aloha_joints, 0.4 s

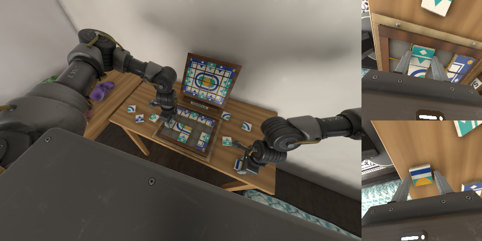R joints 89 27 -124 134 -65 -24 -70, 333 -212 806, 0 0 -100, 99 -14 0, 58. L joints 89 28 -113 114 -68 -11 78, 440 199 818, 0 0 -100, 100 -9 0, 47. Torso joints 720. Base. Camera 116 22 1410, 51 17 -84, 33 -95 0
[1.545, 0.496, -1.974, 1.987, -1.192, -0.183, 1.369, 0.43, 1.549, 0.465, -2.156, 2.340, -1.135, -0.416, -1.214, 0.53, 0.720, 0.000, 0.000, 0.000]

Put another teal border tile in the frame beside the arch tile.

[1.531, 0.493, -1.978, 1.978, -1.186, -0.195, 1.361, 0.56, 1.530, 0.477, -2.156, 2.322, -1.123, -0.425, -1.245, 0.37, 0.720, 0.000, 0.000, 0.000]
